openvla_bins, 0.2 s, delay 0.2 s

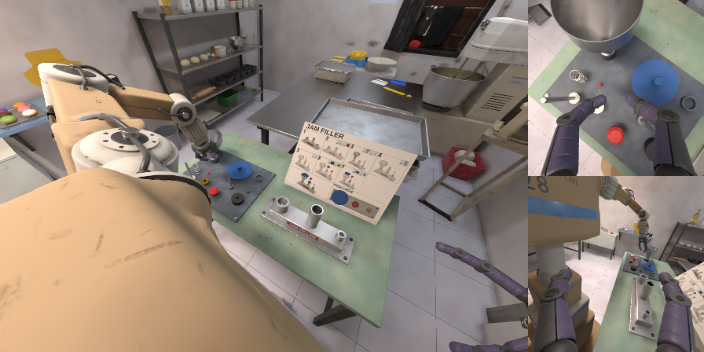R 310 192 288, -91 -18 37, 36 -78 51, 126, tips 0 -74 146, 0 74 147. L -232 -77 776, -5 30 95, 99 -9 8, 28, tips 0 23 146, 0 -22 147. Base. Head 54 47. Camera 1438, 0 -69 -73

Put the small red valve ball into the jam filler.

128 128 128 128 128 128 255 128 128 128 128 128 128 112 130 145 131 117 116 57 128 128 128 128 128 128 128 128 128 128 128
